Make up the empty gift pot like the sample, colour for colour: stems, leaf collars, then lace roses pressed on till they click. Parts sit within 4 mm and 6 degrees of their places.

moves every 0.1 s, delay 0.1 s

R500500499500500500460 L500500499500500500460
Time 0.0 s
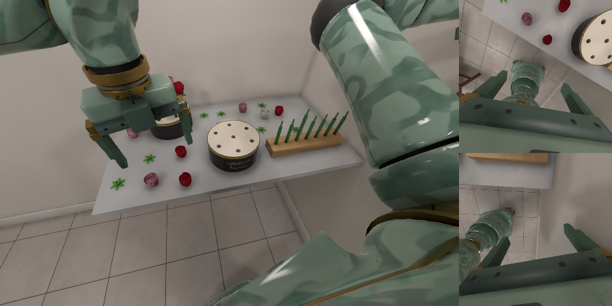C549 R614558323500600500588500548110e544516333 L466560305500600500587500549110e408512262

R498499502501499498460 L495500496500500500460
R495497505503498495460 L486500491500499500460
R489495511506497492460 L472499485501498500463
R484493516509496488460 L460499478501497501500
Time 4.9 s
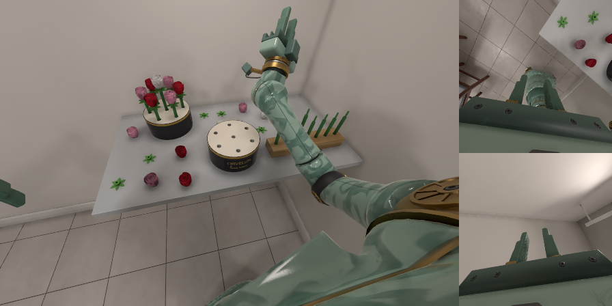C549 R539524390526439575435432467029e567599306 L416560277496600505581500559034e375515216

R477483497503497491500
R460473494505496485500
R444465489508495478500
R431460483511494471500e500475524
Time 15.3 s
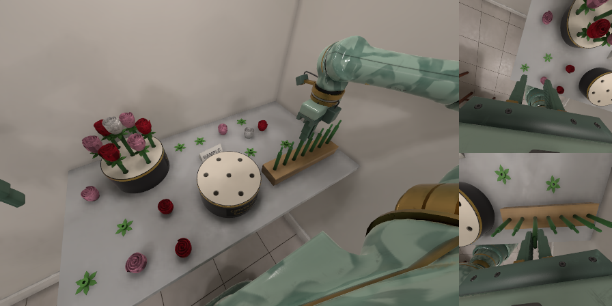C549 R556586343500600500576500565011e618536304 L416560277496600505581500559034e375515216

R490463503
R477465507
R463472512
R454480515e465464529
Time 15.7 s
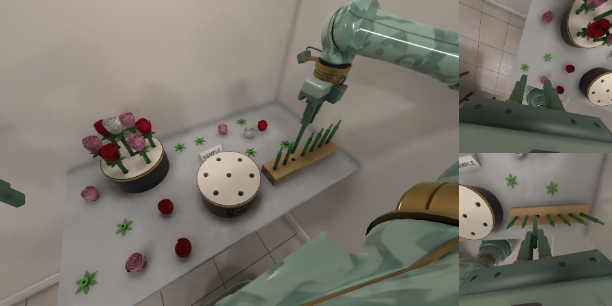C549 R550573346500600501576500565011e611527311 L416560277496600506581500559034e375515216

R449485514e459467529
R447487510e456470526
R447488501e459477521
R449487491e461479516
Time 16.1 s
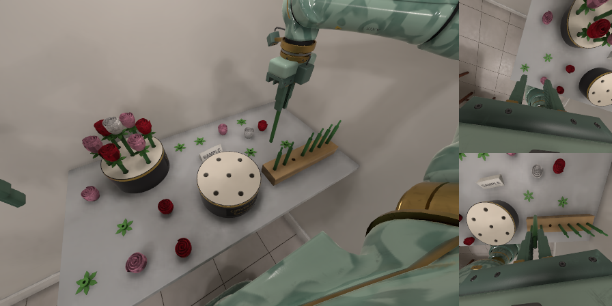C549 R529567350501600500576500565011e594515322 L416560277496600505581500559034e375515216

R453486478e467480510
R460487466e472480505
R465488458e478480501
R470489454
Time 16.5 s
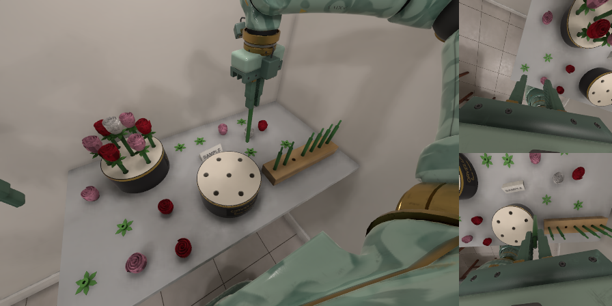C549 R511562340501600500576499565011e581506325 L416560277496600505581500559034e375515216

R474493456500499501500
R478499461
R485505473
R493508486
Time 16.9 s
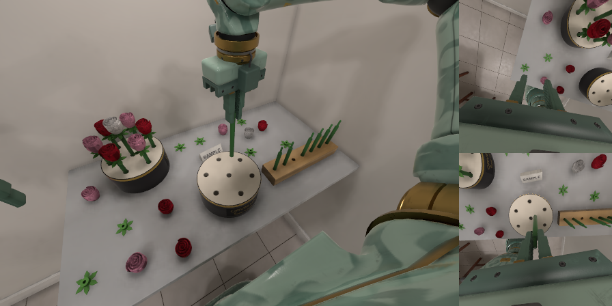C549 R501561323501600501576499565011e573501325 L416561277496600505581500559034e375515216

R498508495
hold
hold
hold
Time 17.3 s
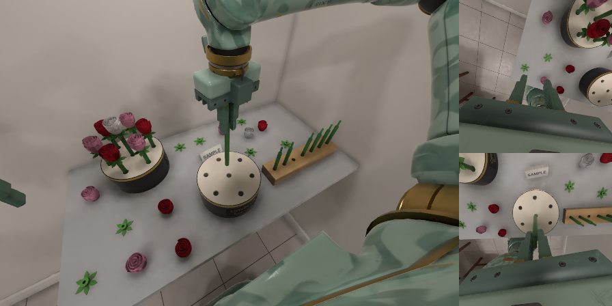C549 R500563321500600500576500565011e573501325 L416561277496600505581500559034e375515216

hold
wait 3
R503506497
R505514495
R505524495
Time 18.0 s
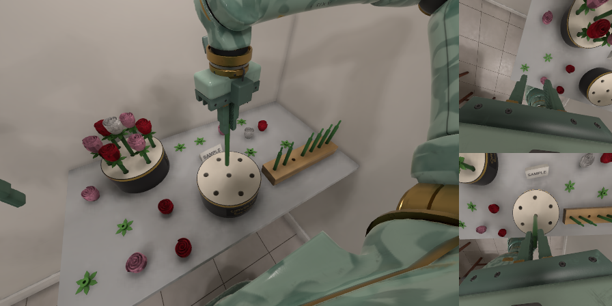C549 R500565320500600500576500565011e573503326 L416561277496600506581500559034e375515216

R503530498
R501533499
R500533500
R500531500
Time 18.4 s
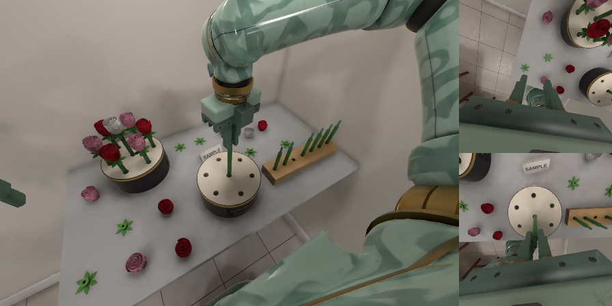C549 R501578319500600500576500565011e572509329 L416561277496600505581500559034e375515216

R501527500
R501520500
R501513500
R501507500
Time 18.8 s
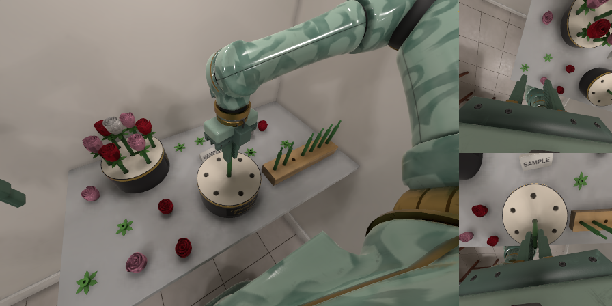C549 R501587319499600500576501565011e572514331 L416561277496600506581500559034e375515216

hold
R501502501500501499500
hold
hold
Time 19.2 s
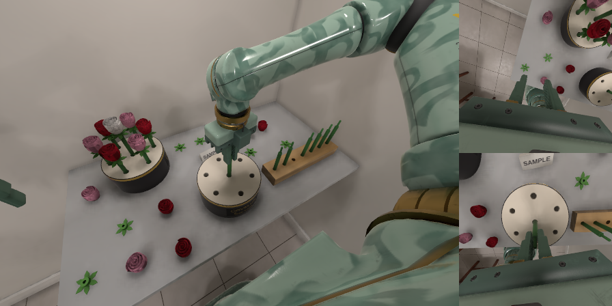C549 R501588319499600500576501565011e571515331 L416561277496600506581500559034e375515217

R502500500
R502499500500500499517
hold
R501499501
hold
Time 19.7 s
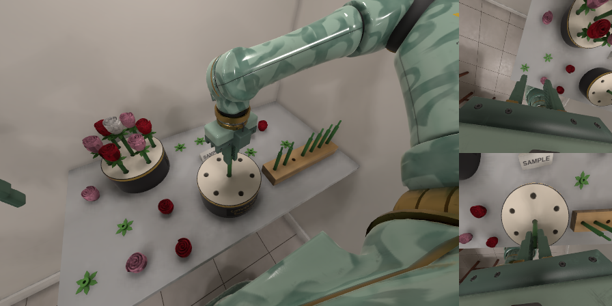C549 R501588319499600500576501565011e571514331 L416561277496600506581500559034e375515216

hold
hold
R501497500
R500488499
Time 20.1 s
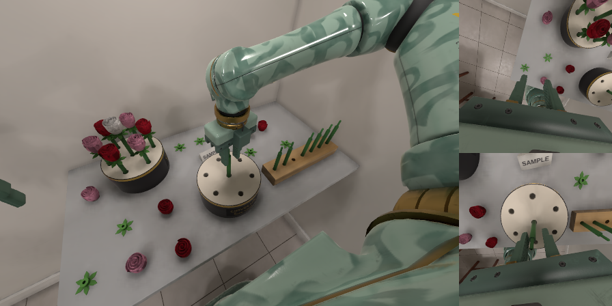C549 R501588319500600500576500565028e571514331 L416561277496600505581500559034e375515216

R500477499
R502465500
R506460502
R520468508500499500500
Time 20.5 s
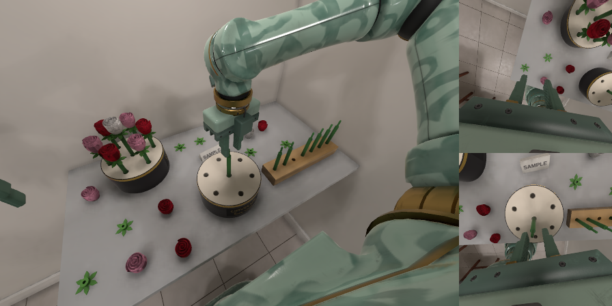C549 R502575320500600500576500565028e574508328 L416561277496600505581500559034e375515216

R535482514500498500500
R547495520500498500500
R552504523500498500500
R553508523500498500500
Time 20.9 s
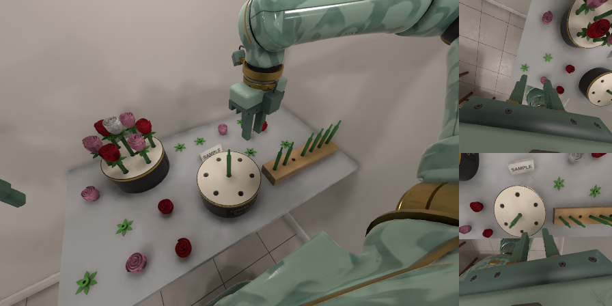C549 R519571328499600500574501567028e593513322 L416561277496600506581500559034e375515216

R553510523500498499500
R553510523500498499500
R553510523500498499500
R554510523500498499500
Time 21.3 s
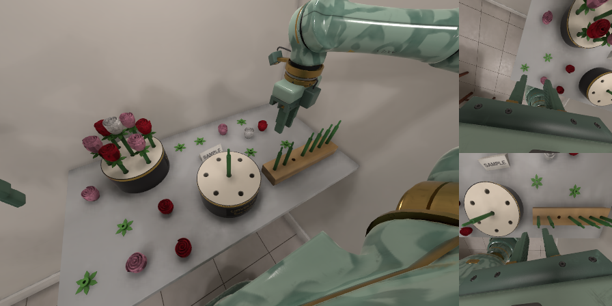C549 R540575338499600500572501569028e610526312 L416561277496600506581500559034e375515216

R553510523500498499500
R554510524500498498500
R553510523501498498500
R550513521501498499500
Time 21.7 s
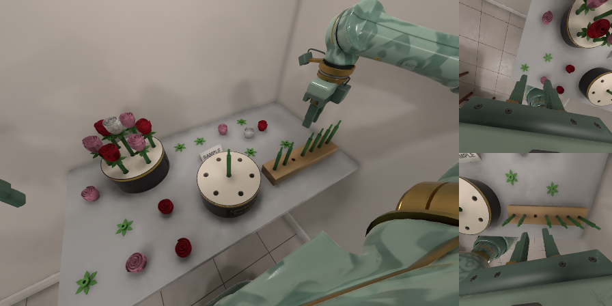C549 R561578348499600500570501571028e619536303 L416561277496600506581500559034e375515216

R544516519
R531517513500499499500
R516516507
R506510503
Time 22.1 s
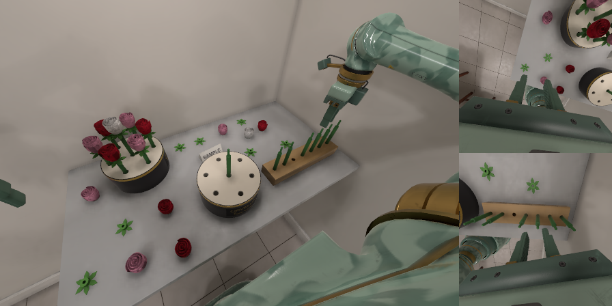C549 R574585354499600499569501573028e622540298 L416561277496600506581500559034e375515216

R502504501501500499500
hold
hold
hold
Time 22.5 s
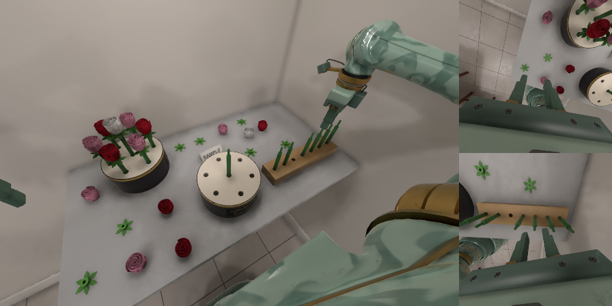C549 R575586354500600500569500573028e622540298 L416561277496600505581500559034e375515216

R500508500
R499517500
R500526500
R500530500500500499500
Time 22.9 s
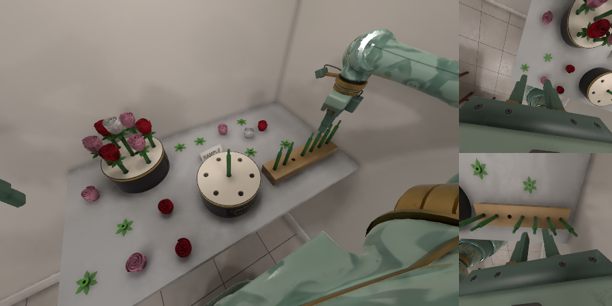C549 R574592354500600500569501573028e622540298 L416561277496600505581500559034e375515216

R501525500
R501516500501500500500
R501507500
hold
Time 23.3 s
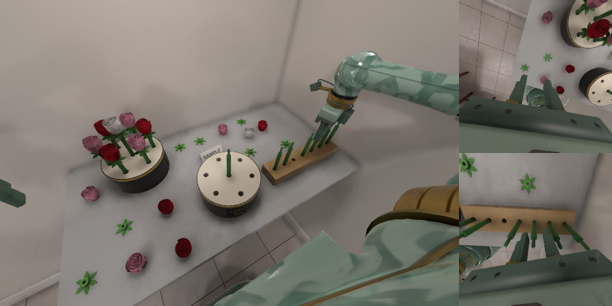C549 R574600354500600500569500573028e622541298 L416561277496600505581500559034e375515216

hold
R500499499500500500480
hold
hold
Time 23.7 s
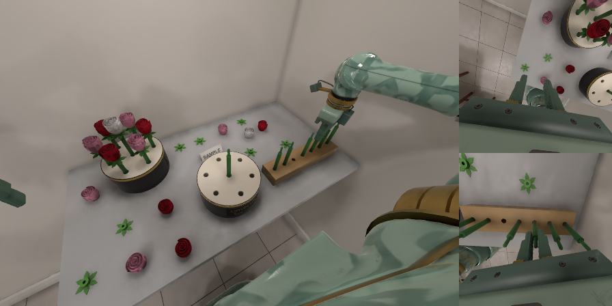C549 R574600354500600500569500573011e622541298 L416561277496600505581500559034e375515216

R500500500
R500498500
R500489500
R500478500
R498468500
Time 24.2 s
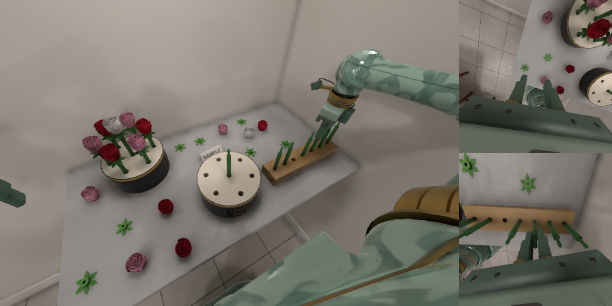C549 R574596354500600500569500573011e622541298 L416561277496600505581500559034e375515216

R494463500
R479464502
R463471504
R451479506
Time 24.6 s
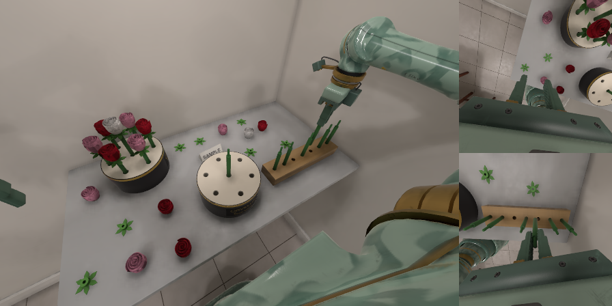C549 R566582355500600501569499573011e618536304 L416561277496600505581500559034e375515216

R445486507e471474533 Le500500499
R443490507e466474533
R444491506e463475530
R443492503e462479527
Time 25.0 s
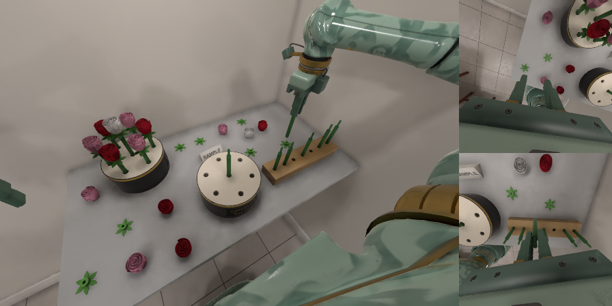C549 R543577357501600500569499573011e604525317 L416560277496600505581500559034e375515216

R443491499e460480524
R443491491e460480520
R445490483
R449491475
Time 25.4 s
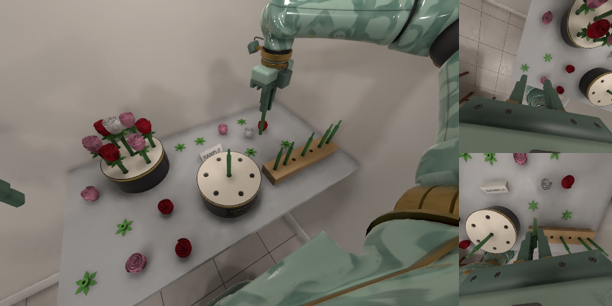C549 R520574354501600500569499573011e588517326 L416560277496600505581500559034e375515216

R452491469
R455491463
R459491459
R461491457
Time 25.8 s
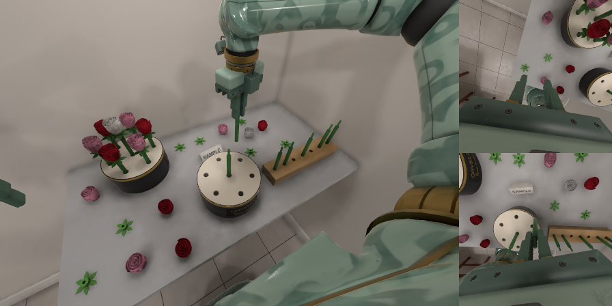C549 R502571339501600500569499573011e574510329 L416560277496600505581500559034e375515216

R461492457500500502500
R463496460
R467501464
R478506476
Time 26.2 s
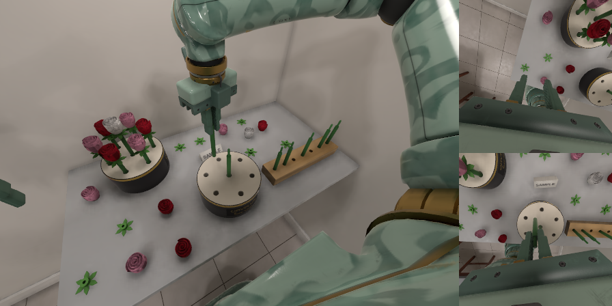C549 R487569322500600501569499572011e559504329 L416560277496600505581500559034e375515216

R490510488
R497508496
R500503499
hold
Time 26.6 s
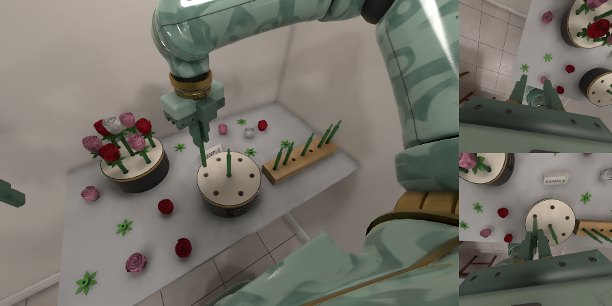C549 R484572319500600500569500572011e556504329 L416560277496600505581500559034e375515216

hold
hold
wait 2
R500507499
R500515499500500499500
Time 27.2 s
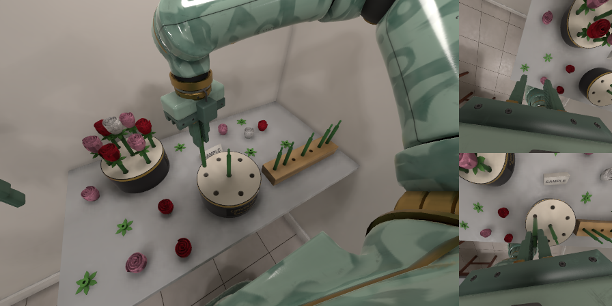C549 R484573319500600500569500572011e556505329 L416560277496600506581500559034e375515216

R500524499
R500530500
R501533500
R501533500
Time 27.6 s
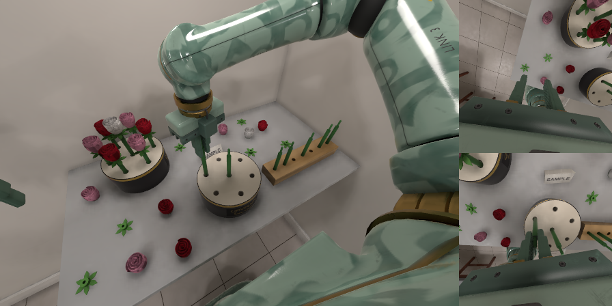C549 R484585319501600500569500573011e554511332 L416560277496600505581500559034e375515216

R501530500
R501525500
R501518500
R501512500
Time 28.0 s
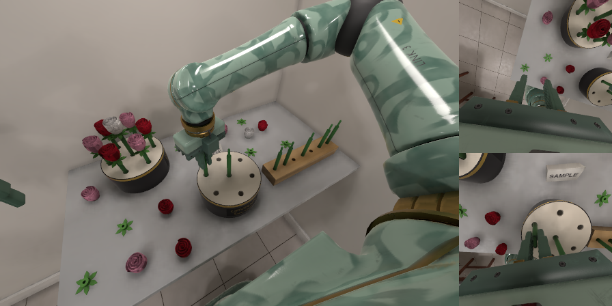C549 R484596319500600500569501573011e552518334 L416560277496600506581500559034e375515216

R501506501
R501502501501500499500
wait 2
R501500501
R501499501500500499517
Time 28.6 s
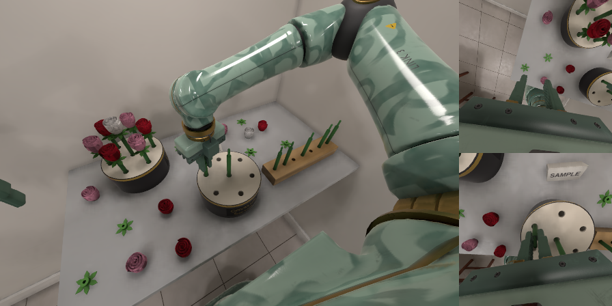C549 R484597319500600500569500573011e552518334 L416561277496600506581500559034e375515216

hold
R501499500
R500499499501500500500
R500497499
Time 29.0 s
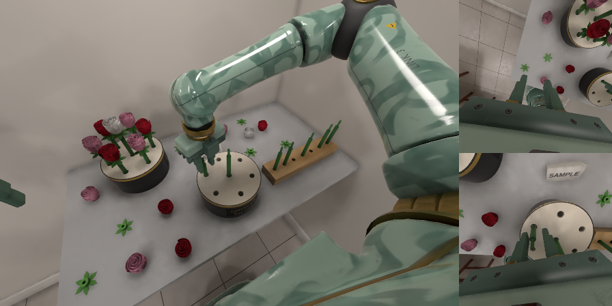C549 R484597319500600500569500573028e552518334 L416560277496600505581500559034e375515216

R500488499
R501477500
R502465501
R505459503
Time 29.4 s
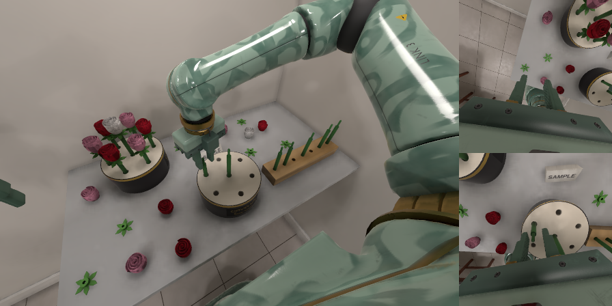C549 R484588319500600500569499573028e554513333 L416560277496600505581500559034e375515216

R518465512
R532478522
R542491529
R548499530
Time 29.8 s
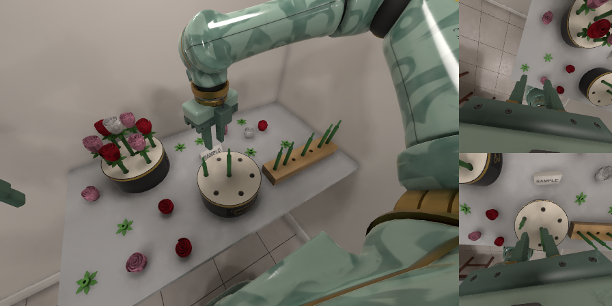C549 R495578327500600500569500573028e568510330 L416560277496600506581500559034e375515216

R552503524
R555504516
R557504506
R558504498
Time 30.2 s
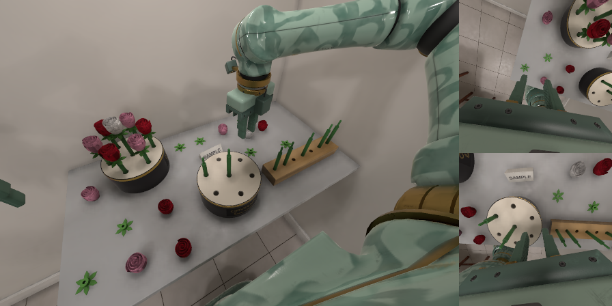C549 R517579335500600500569500573028e590517325 L416560277496600506581500559034e375515216

R556507493499500499500
R550510491
R535514493
R519515496
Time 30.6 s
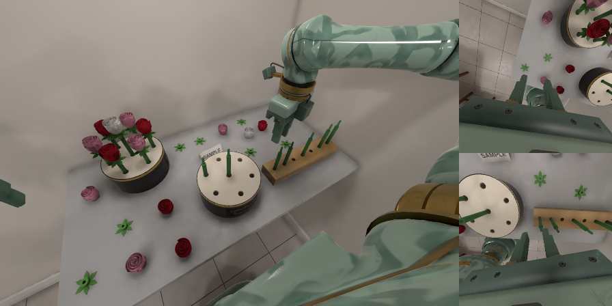C549 R537582333500600500569500572028e608526315 L416560277496600506581500559034e375515216

R507511498
R502504499
hold
hold
hold
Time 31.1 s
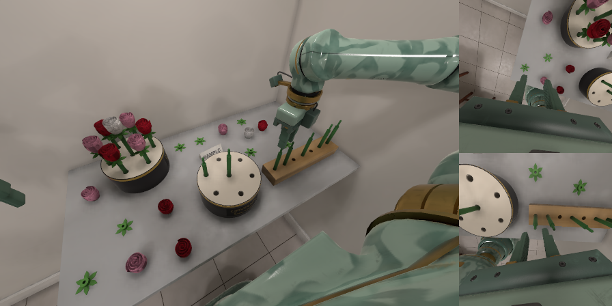C549 R539585332500600500569500573028e609528313 L416560277496600506581500559034e375515216

hold
R500505500
R500512501
R500520501501499501500
R500524501
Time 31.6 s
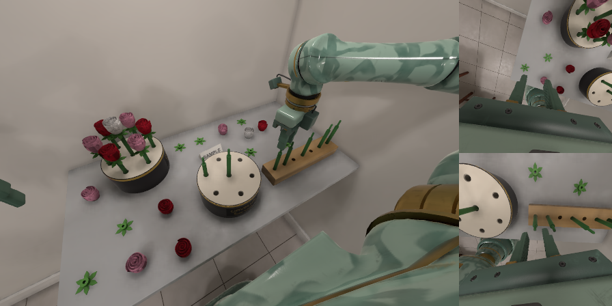C549 R538589333500600500569500573028e609530314 L416560277496600506581500559034e375515216

R500525500
R500522500
R500516500
R501510500
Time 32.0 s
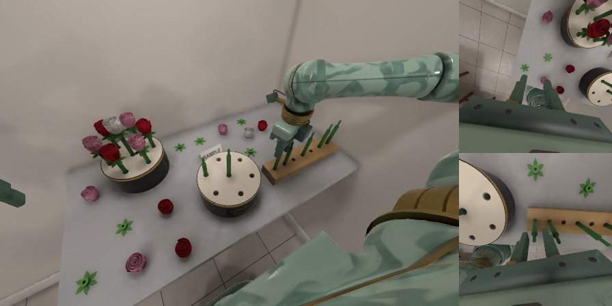C549 R538599333500600500568500573028e609532315 L416560277496600505581500559034e375515216

hold
R500501500
hold
hold
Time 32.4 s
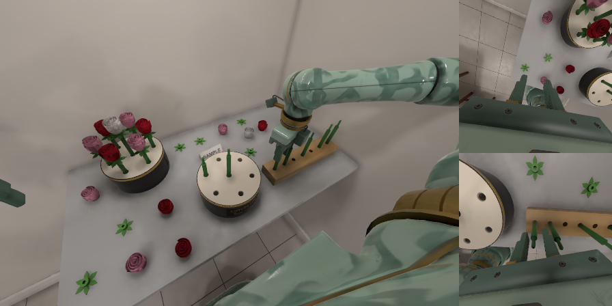C549 R538600333499600500568500573028e608532315 L416560277496600506581500559034e375515216

R500500499500500499480
hold
R501499500
R501499500
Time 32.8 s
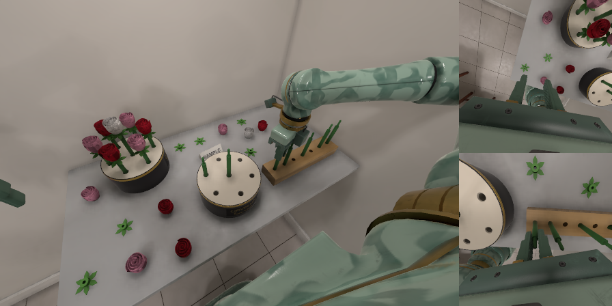C549 R538601333500600500568500573011e608532315 L416560277496600505581500559034e375515216

R500498500
R500490500
R500479499
R499468498500500501500
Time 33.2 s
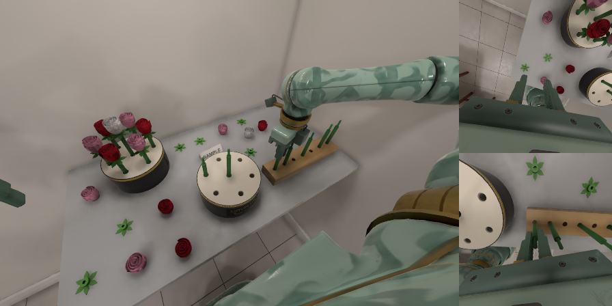C549 R538598333500600500568500573011e609531314 L416560277496600505581500559034e375515216

R495462496e499486498
R484462490e488477506
R470466482
R460473476
